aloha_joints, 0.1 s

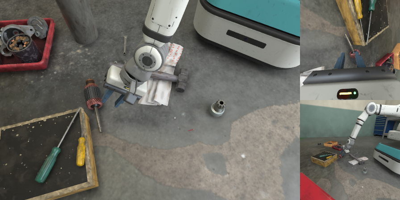R joints 18 81 77 59 -18 -109, 700 -272 112, 41 -41 -82, 36 -75 55, 32. Torso joints 24. Camera 873 -23 646, -39 -25 -89, -51 86 -1
[0.317, 1.409, 1.336, 1.029, -0.311, -1.901, 0.29, 0.024]

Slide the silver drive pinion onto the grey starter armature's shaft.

[0.300, 1.491, 1.262, 0.966, -0.430, -2.034, 0.29, 0.024]
